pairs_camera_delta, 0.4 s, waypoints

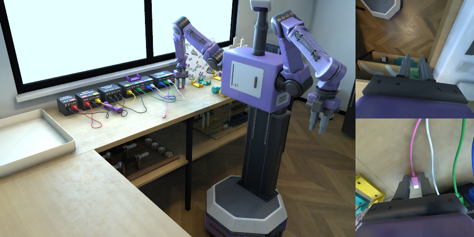R 19 -224 2198, -2 87 49, -93 16 -34, 30. L 497 34 1107, 0 89 45, 64 35 -69, 24. Base. Camera 801, 0 -89 -45

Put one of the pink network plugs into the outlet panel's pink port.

R: position x=+0 y=+0 z=+1 rotation rx=+0.1 ry=+0.0 rz=+0.0 grip=-30 | L: position x=+0 y=+0 z=+0
